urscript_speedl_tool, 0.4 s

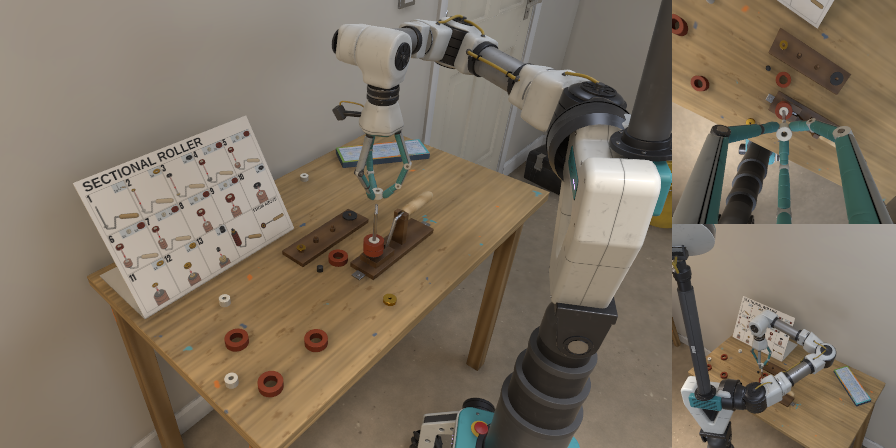R 89 572 888, 0 100 0, 68 0 74, 18, tips 0 -14 198, 13 8 199, -14 8 199. Base. Camera 1555, 0 59 80, 100 -1 0

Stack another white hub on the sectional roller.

speedl(in_tool([-0.001, 0.000, 0.039, 0.00, 0.00, 0.00]), a=5)
rq_move(228)
set_thumb([0.000, -0.002, 0.003])
set_index([-0.003, 0.002, 0.001])
set_middle([0.001, -0.003, 0.000])
set_base([0.000, 0.000, 0.000])
